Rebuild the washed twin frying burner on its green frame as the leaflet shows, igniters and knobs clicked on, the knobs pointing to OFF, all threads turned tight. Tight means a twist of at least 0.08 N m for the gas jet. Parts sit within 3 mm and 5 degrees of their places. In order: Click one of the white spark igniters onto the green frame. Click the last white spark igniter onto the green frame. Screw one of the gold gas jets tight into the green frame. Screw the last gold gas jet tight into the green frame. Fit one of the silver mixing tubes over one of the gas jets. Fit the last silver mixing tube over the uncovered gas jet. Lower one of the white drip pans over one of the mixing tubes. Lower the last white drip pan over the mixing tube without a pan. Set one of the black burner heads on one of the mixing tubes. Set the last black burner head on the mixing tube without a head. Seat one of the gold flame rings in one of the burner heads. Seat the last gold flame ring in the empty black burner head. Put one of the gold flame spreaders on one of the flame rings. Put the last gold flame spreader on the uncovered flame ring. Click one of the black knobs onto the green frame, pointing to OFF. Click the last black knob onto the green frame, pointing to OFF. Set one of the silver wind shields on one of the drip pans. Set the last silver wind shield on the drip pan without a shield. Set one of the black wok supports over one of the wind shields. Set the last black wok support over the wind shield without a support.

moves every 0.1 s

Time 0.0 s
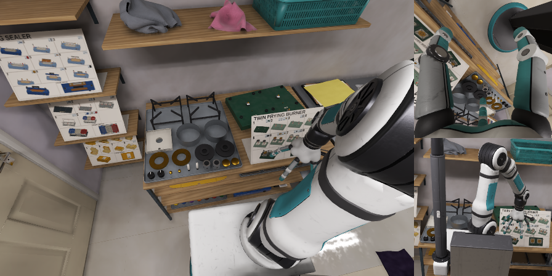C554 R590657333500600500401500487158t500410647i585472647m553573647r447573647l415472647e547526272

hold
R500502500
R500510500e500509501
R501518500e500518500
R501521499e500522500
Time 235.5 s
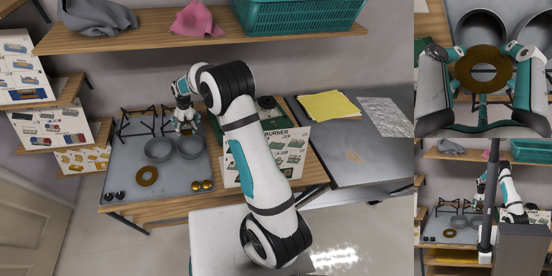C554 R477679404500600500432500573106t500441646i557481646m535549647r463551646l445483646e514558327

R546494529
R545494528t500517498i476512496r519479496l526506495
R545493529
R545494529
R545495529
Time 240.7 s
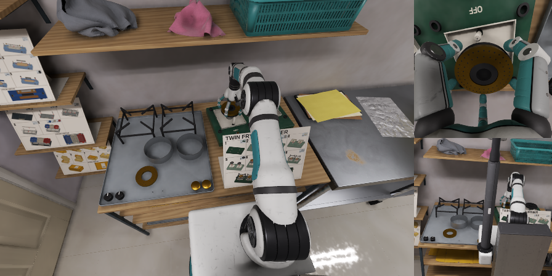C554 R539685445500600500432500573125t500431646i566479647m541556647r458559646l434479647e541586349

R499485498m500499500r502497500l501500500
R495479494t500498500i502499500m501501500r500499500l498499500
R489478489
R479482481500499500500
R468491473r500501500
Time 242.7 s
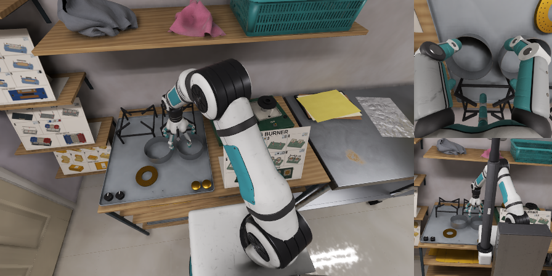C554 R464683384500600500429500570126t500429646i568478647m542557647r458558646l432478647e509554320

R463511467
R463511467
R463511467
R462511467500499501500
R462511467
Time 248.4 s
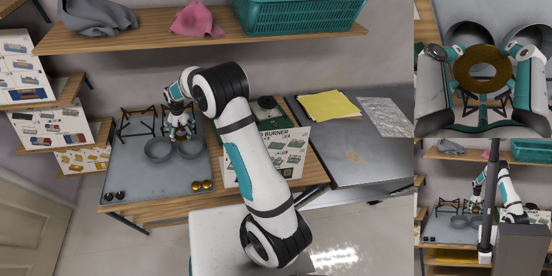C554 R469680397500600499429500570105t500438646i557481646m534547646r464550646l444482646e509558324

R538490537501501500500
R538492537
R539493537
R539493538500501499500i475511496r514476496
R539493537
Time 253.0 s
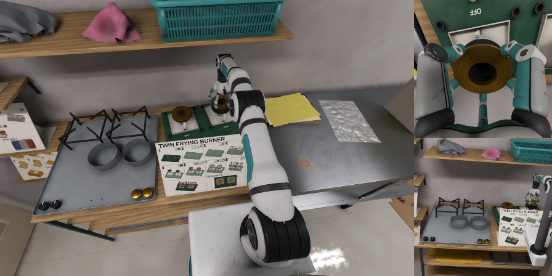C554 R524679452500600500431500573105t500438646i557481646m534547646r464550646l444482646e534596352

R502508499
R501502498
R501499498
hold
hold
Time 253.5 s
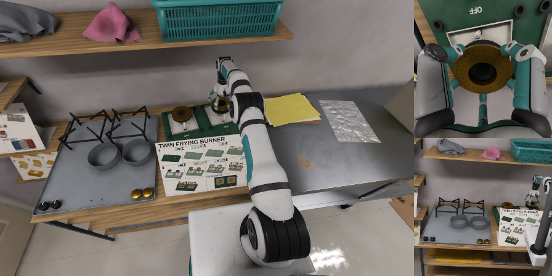C554 R524682452500600500431500573105t500438646i557481646m534547646r464550646l444482646e534598352

R501498498
hold
R501498498
hold
R501500498t499518498i475511496m487476495r514476496l526510495
R501502498
R501503498
R501503498
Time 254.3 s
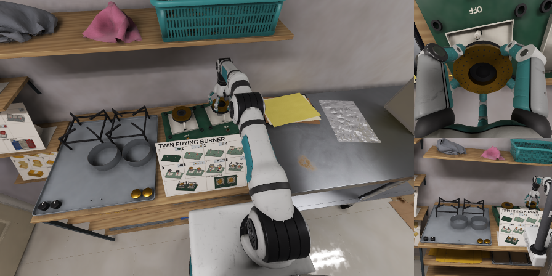C554 R524684452500600500431500573105t500438646i557481646m534547646r464550646l444482646e534599352

R501503498
R501503498
R501502498
hold
hold
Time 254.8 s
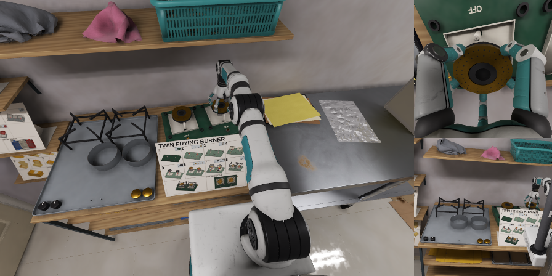C554 R524686452500600500431500573108t500437647i558481647m535548647r464551647l443481647e534599352

Rt500509500i487506499m493488499r507488499l513505499
Rt500499500i500500501m500499500r500500501l500500501
Ri501500500m500501500r500501500l499500500
hold
Rt500499500m501500500r500500499l500500499
Ri501500500m501500500r499500500l499500500
Rt500495500i505499500m503504500r497503500l495498500
Rt500493500i509497500m507509500r495506500l491497500
Rt500495500i507498500m506507500r496505500l493498500
Rt500498500i504499500m503504500r498502500
R501498498500500501500t500501500
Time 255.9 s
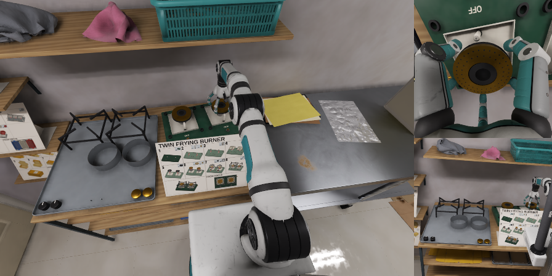C554 R524686452500600500431500573124t500430647i566478647m541556647r459557646l434479647e534600352

hold
hold
hold
R501494498
R501490498
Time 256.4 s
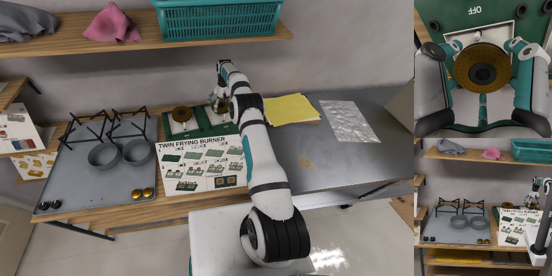C554 R524685451499600500431500573123t500431647i566478647m541556647r459557646l434479647e534599352

R501487498500500499500
R501488498
R501492499
R501497499
hold
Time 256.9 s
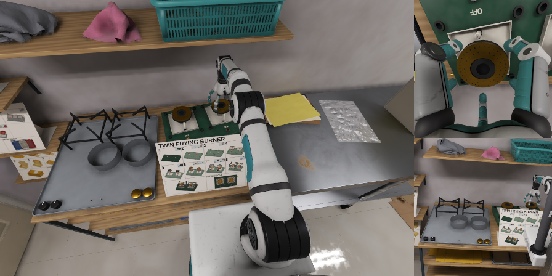C554 R524681451500600500431500573123t500431647i566478647m541556647r459557646l434479647e534597352

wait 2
Rt500497501i507498500m502502501r499502501l493498500
Rt500490501i518494498m506508501r495508501l481494498
Rt500484501i538488488m509513501r491513501l462488489
Rt500484500i537488485m510513500r490513500l462488485
Rt500491500i525492487m506509499r493509499l476492488
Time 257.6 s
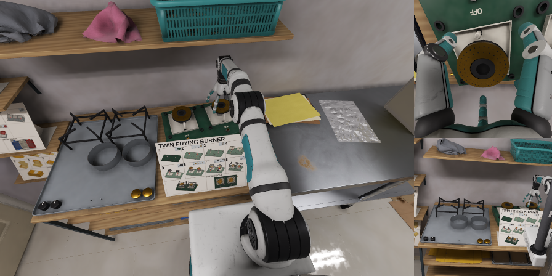C554 R524681451500600500431500573154t500415648i599468639m550569648r450569648l401468639e534597352

Rt500495499i511496492m503504499l489496491
Ri506498495l495498495
Rl493498493
R500498498t500502500i503499497m499499500r501499500l494498495
R493497494t500506500m497496500r503496500
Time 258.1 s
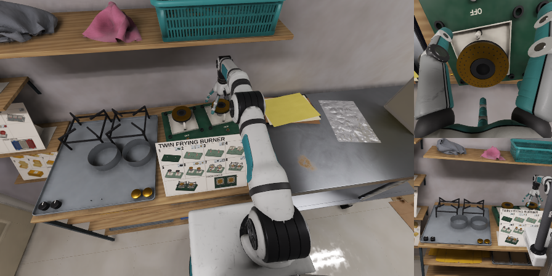C554 R524680451500600500431500573158t500411647i612464630m553572647r447572647l390465632e534597352

R484495491500499500500t500509500i501500499m495493500r505493500
R474492487t500510500m494492500r506492500
R467491483500499500500t500509499m494492499r506492499
R459491480500498501500t500507499m494492499r506491499
R454492478500498501500t500505500m494491500r506491500
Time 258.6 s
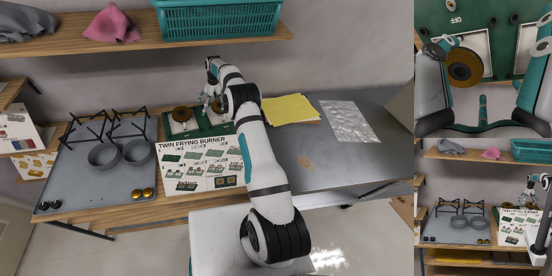C554 R508677444500600500430500571134t500425646i613464629m544561647r456560647l387464629e527586348

R452495477500498500500t500505500m494491500r506491500
R453497476t500506500m493491500r507491500
R453498476500499500500t500507500m493491500r507491500
R453498475500498501500t500508500m493491500r507491500
R453498474500498501500t500508500m493490500r507490500
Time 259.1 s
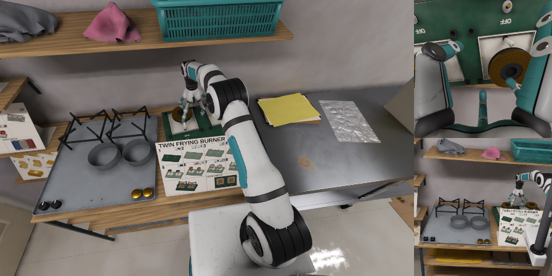C554 R480676432500600500427500569106t500434647i613464629m534548647r465547647l387464629e515579341

R454499473500498500500t500508500m493490500r507490500
R455499473500498500500t500508500m493490500r507490500
R456499472500498501500t500508500m493490500r507491500
R457501470499498501500t500509500m493490500r507490500
R458504468499498500500t500510500m497496500r503496500
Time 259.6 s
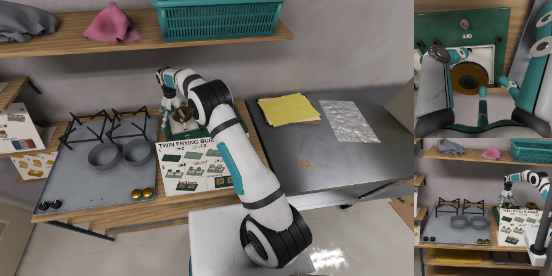C554 R455676417500600500425500566075t500447647i613464629m524533647r475534647l387464629e503576334

R460507466500498500500t500511500m497496500r503496500
R462509464500498501500t500512500m498497500r502497500
R464509462500498501500t500511500
R466509461500498500500t500504499i499500501m497496499r503496499l501500500
R468509459500498500500t500501500i500500501m499499500r501499500l500500499
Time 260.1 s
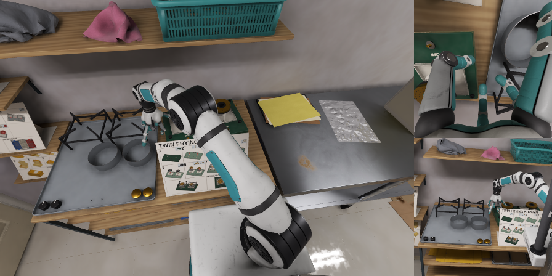C554 R433682397501600500422500563056t500463647i613464629m521529647r479529646l388464630e493575326

R471510456500498501500t500502500l499500499
R474511455500498501500t500507499i498500502m497497499r502497499l500500501
R477512453500498500500t500501500i499500500m501501500r500501500l499500500
R481512452500498500500t500500501i500500499m501501500
R484513451499498501500t500498501i501500499
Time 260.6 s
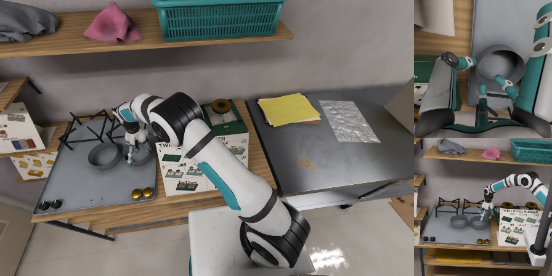C554 R418689372501600501420500560053t500465646i611464630m520528646r480528646l387464629e485572316

R487514450499498501500
R490513449
R493513448500499500500
R496514449500498500500
R498513452
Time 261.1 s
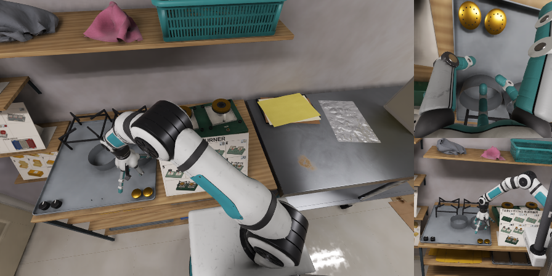C554 R412697344500600500418500558055t500464647i612464629m521528646r480529646l387464629e479568304

R500511457
R501508466499499500500
R502505476
R502502487
hold
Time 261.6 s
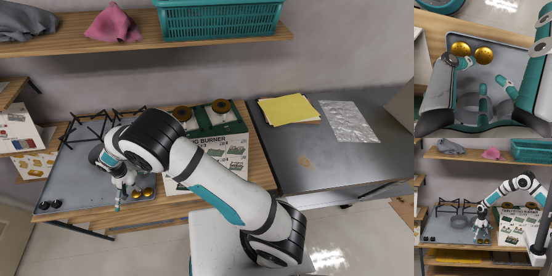C554 R412702328500600500418500557055t500464647i612464629m521528646r480529646l387464629e477566298

hold
hold
hold
hold
R501499500
hold
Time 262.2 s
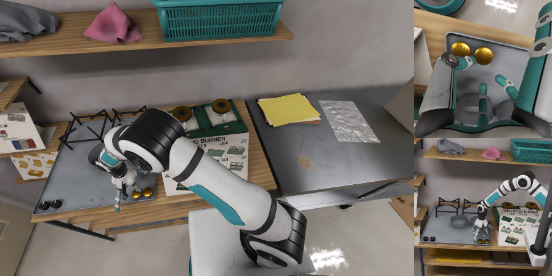C554 R412702328500600500418501557055t500464647i612464629m521528646r480529646l387464629e477566298

hold
hold
R502508495
R503517490
R503520489501500501500
R503518491
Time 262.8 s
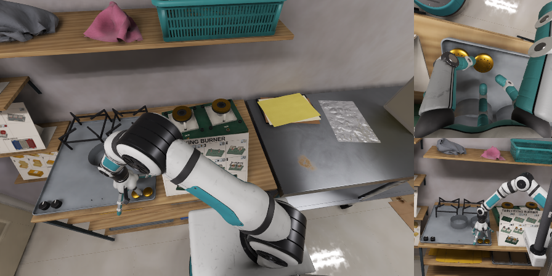C554 R413708325500600500418500557055t500464647i612464629m521528646r480529646l387464629e475569297

R503515495
R502511498t500502499m499499500r500499500
R501507499t500506499m497496500r502496500
R501505499t500505500
Rt500504500
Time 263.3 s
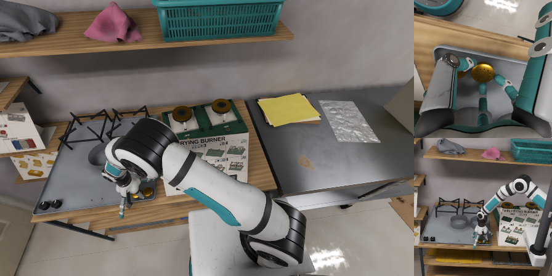C554 R413714324500600500418500557048t500468646i612464629m519526646r481526646l387464629e473572298

Rt500499500m497496500r503497500
Rr503497500
Rm500501500r503496500
Rt500502500m499499500r500499500
Rt500507498i498501502m497496498r502497498l502500501
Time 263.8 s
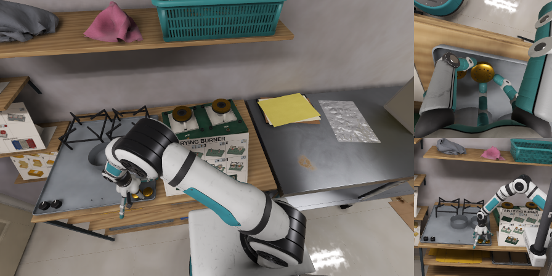C554 R413715324500600500418500557045t500467647i612464629m517524647r483523647l387464629e473572298

Rt500512496i494502505m495492497r504495497l505501504
R501492500t500512495m494492496r505493496l506502505
R501484501i494502505m494491496r505492497l506502505
R501477503i494502505l506502505
R500473508i494502505l506502505
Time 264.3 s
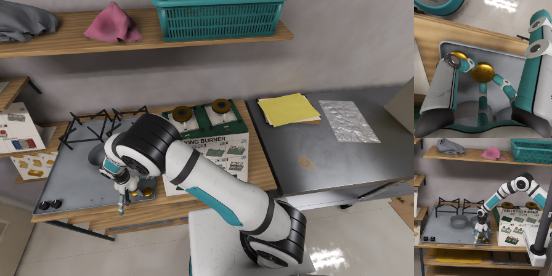C554 R413707325499600500418499557042t500470646i604466636m516524646r483523646l395466636e475569297

R498473522i494502504m495491496l506502504
R496476536500501499500i494502504l506502504
R495480544i493502504l506502504
R497482547500501500500i493502504l507502504
R500483549500502500500i493502504r505492496l507502504
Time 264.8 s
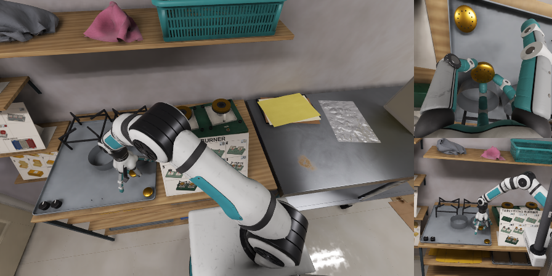C554 R411696347500600500419500558042t500470646i595469642m516523646r483523646l404469642e479569305

R503483549500502500500i493502503
R507484548l504501502
R511484548501501500500
R515485548501502500500
R519486546500502501500l502501501
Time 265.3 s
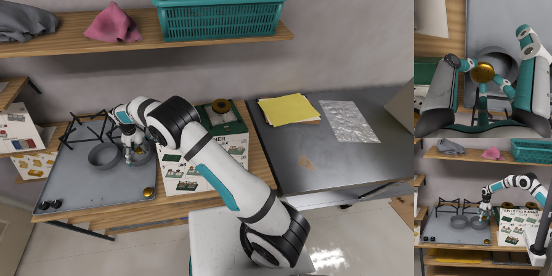C554 R416688375500600500420500561042t500470646i589471645m517523646r484523646l409470644e483574316

R523486544500502500500
R527485542501502500500
R530484539501502500500
R534485537
R537486535500502500500
